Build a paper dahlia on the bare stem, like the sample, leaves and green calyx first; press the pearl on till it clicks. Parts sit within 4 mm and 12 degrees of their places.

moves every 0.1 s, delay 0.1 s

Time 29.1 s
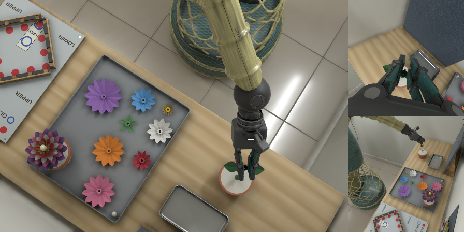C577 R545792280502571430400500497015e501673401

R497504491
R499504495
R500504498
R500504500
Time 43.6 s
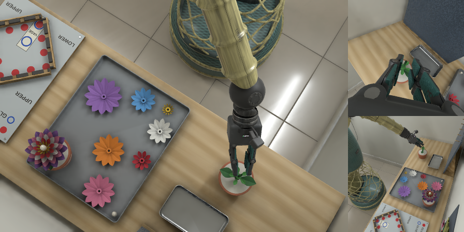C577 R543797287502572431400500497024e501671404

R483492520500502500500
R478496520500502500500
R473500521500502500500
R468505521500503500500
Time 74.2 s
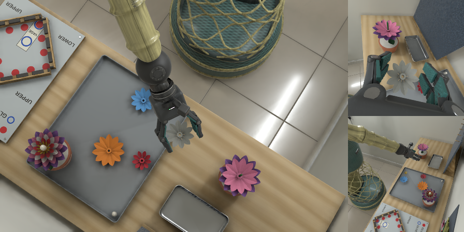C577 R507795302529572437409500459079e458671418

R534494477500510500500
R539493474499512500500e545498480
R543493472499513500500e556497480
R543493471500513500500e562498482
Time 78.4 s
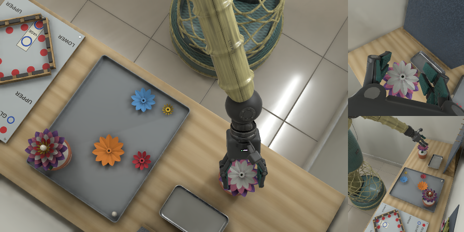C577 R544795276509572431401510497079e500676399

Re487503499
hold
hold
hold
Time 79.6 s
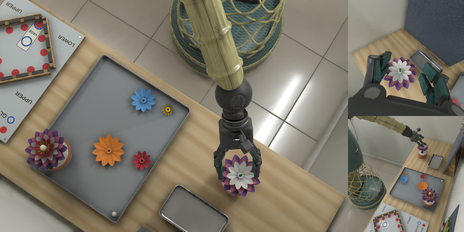C577 R538790283512572431401512495079e491671405

R474509508499496501500
R469514507499496501500
R466518507500496502500
R462522507499495502500
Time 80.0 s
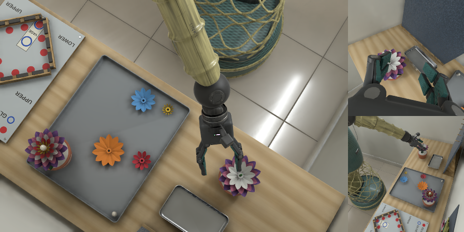C577 R525796286515571431401510489079e474675405

R459525506499494502490
R453528505499494502500
R454528505499494503500
R456528506499494503500
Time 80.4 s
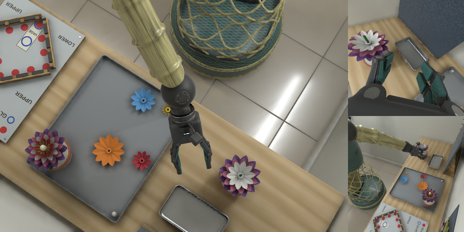C577 R507807289518571432402506480069e451687406

R456528506499494502500
R454529506499494502500
R454528505499494502500
R458525505499494503500
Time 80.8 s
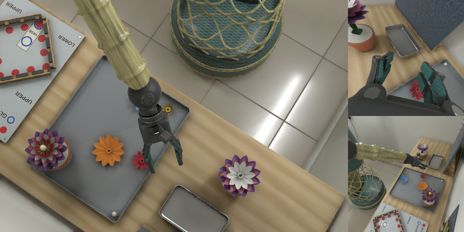C577 R487820291522570433404503471069e433699409

R464523505499495502500
R473517503499497501500
R482512502
R492505501
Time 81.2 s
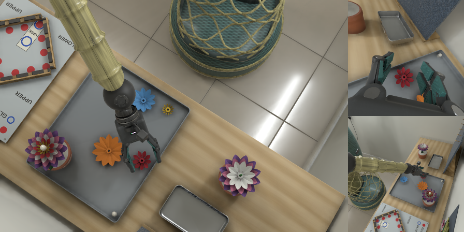C577 R475828293525570433406500466069e423707412

hold
hold
hold
hold
hold
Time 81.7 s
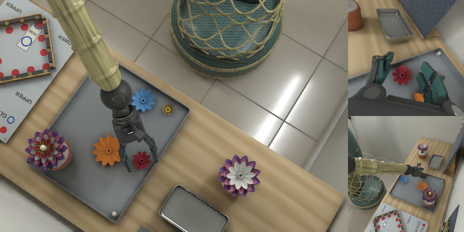C577 R474828293524570433406500466069e423707413

R501500500
R502500500
hold
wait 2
R500504500
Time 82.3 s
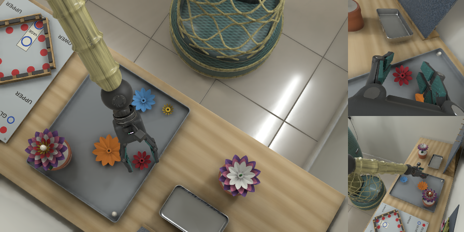C577 R475828293524570433406500466069e423707412

R500508500
R500512500e492514498
R500512499e491516498
R500511500
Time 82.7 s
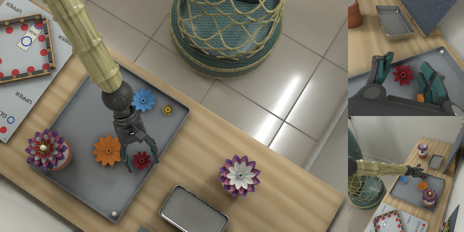C577 R475833293524570433406500466069e420712411

R499507500
R500503500
hold
hold
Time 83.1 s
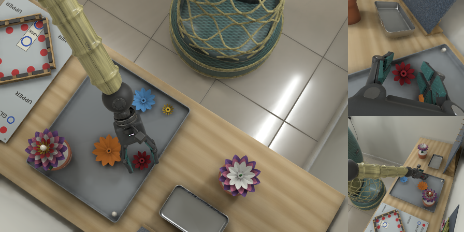C577 R474835293524570433406500466069e419715411

R501499500500500500493
hold
R500500500
hold
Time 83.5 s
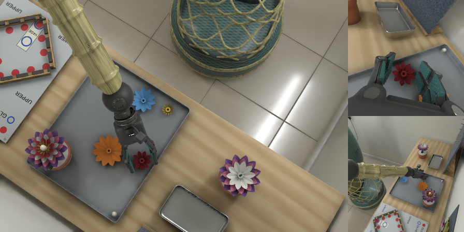C577 R474835293524570433406500466062e419715411

R500500500500500500496
hold
hold
hold
R501492500
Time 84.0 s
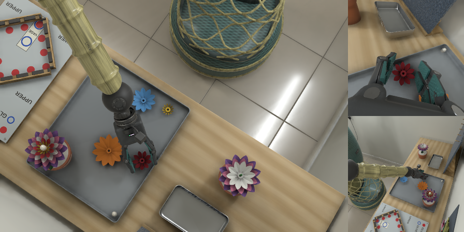C577 R474835293524570433406500466058e419715411

R501483500
R502475500
R504472500500500501500
R507472499
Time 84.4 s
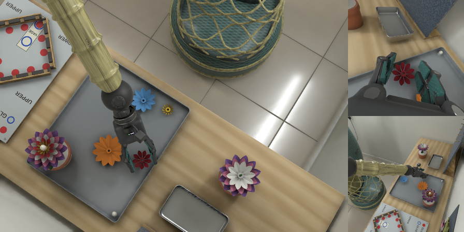C577 R475827293524570433406500466058e423705413

R509474499500501500500
R511475498500503500500
R514476497500503500500
R518477496500503500500
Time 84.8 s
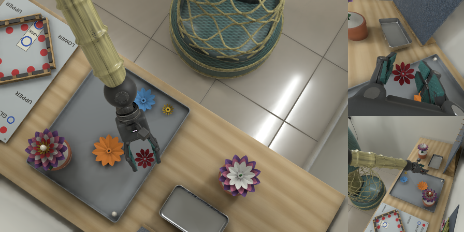C577 R479816292522570432405500469058e431695414

R520479496501503500500
R522480496501503500500
R525481495500504500500
R527483495500504500500
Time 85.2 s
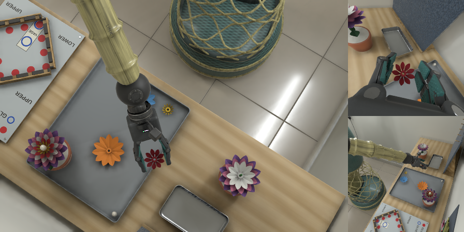C577 R488807290519570432404501473058e443686412

R529485495500504501500
R534484493500504501500
R539484492500504500500
R544483491500505500500
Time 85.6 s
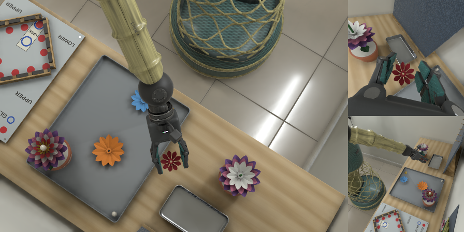C577 R501800287515570431402500479058e459679409

R547483491500506500500
R549482491500506500500
R549482491500506500500
R546485491500505500500
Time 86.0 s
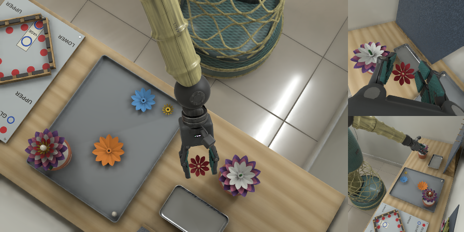C577 R521792283509571430401500487058e486671406

R542488491500505500500e562492500
R536492493500504500500e542498498
R530496494500503500500e515504494
R522501495499503500500e502508491
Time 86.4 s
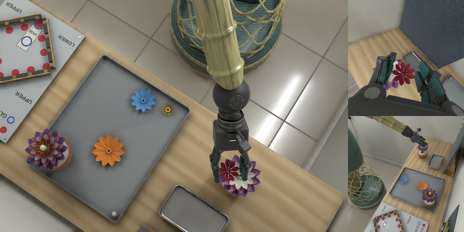C577 R538788280504571429400500494058e504669405

R516506496e505508491
R512510498500501500500e507507492
R508511499
R502510500
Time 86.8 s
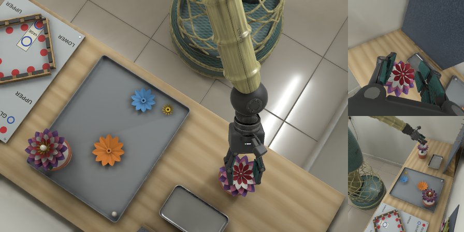C577 R545791278502571429400500497058e506672402

R499506500
hold
hold
hold
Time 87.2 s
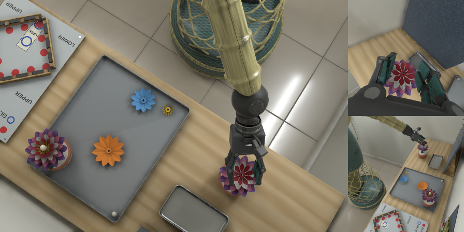C577 R545793278502570429400500497058e506673401

hold
hold
hold
R499500500
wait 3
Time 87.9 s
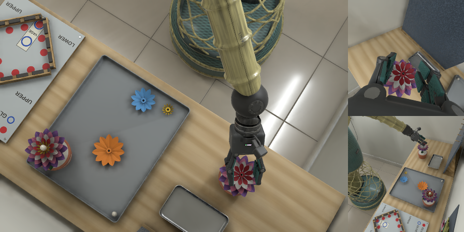C577 R544793278502570429400500497058e506673401

hold
R500501500
hold
R500501500
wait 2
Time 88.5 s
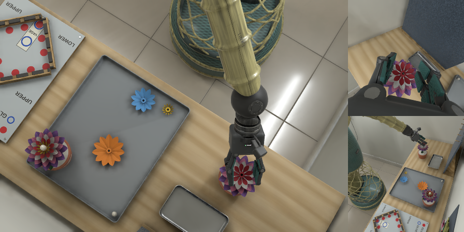C577 R544794278502570429400500497058e506673401

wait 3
R500501501
hold
R501501500
R501501500
R500501500
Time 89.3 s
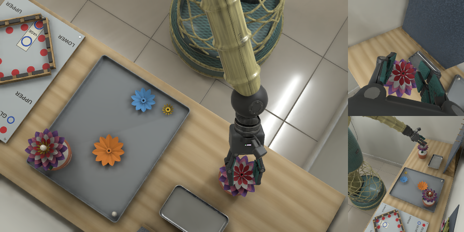C577 R544794278502570429400500497058e505674400

hold
R500500500
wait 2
R500502500
R500505500
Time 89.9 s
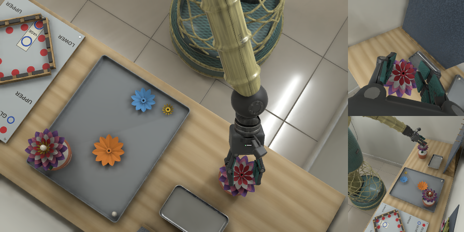C577 R544795278502570429400500497058e505674400

R500508500
R500510500
R500508500
R500506500
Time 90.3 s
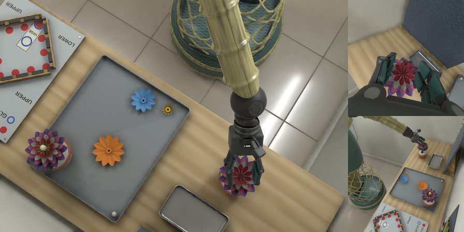C577 R544798278502570429400500497058e504676398

R500503501
R500501501500500500508
R500500500
hold
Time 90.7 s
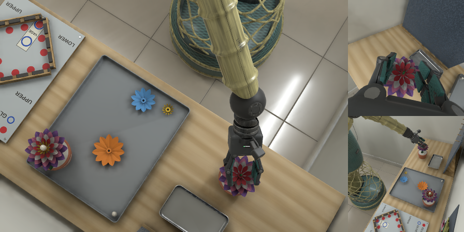C577 R544799278502570429400500497066e503677398

hold
hold
hold
R500494505
R499488510
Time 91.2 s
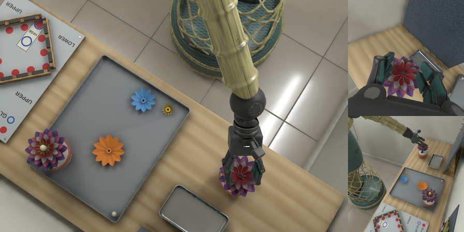C577 R544799279502570429400500497066e503676398

R498487515
R496490516
R492495516
R488499517500499500500
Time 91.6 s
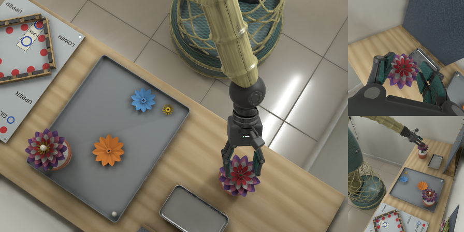C577 R542794285502570429400500497066e501671403

R485503520
R482506522501499500500e469499506
R479511523501499500500
R477515524501498500500
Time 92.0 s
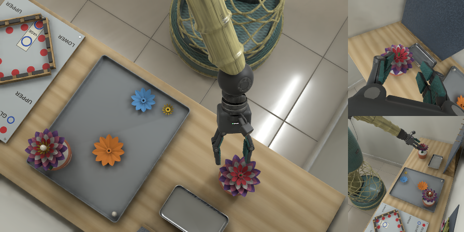C577 R535797294503571429400500495066e487671406

R473519526501498500500
R470522528501498500481
R468524529501498500500
R466526530501498500500
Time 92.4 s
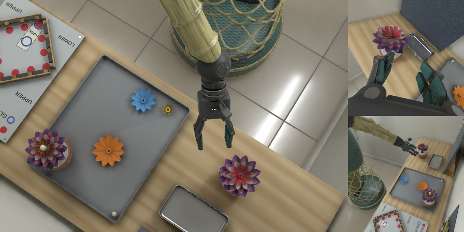C577 R523806306506571430400500492052e467676408

R465527531501498500500
R465527531501498500500
R466526531501498500500
R467526531502498500500
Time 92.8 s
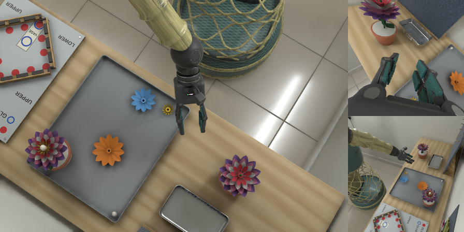C577 R508818320508572431401500489047e445685412

R468525528501498501500
R472522525501498501500
R479517518e471517512
R488510512e475517510
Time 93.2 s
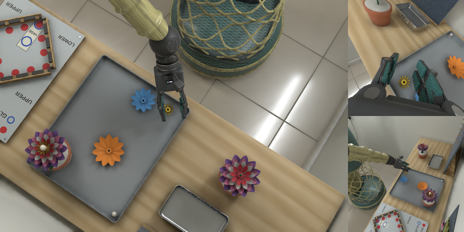C577 R496827331509573433401500486047e429694417

R494505506e485511505
Re495503502
hold
hold
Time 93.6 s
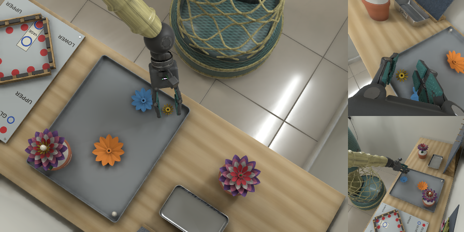C577 R495828332509573433401500486047e425697419

hold
hold
R500504500
R500508499
R500512499
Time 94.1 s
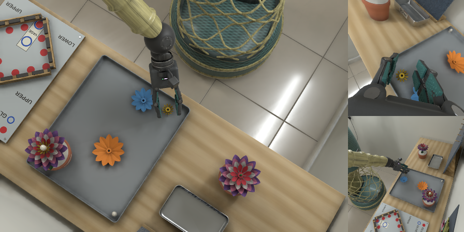C577 R494830332509573433401500486047e425698418

R500513500
R500510500
R500507500e490514499
Re491511501
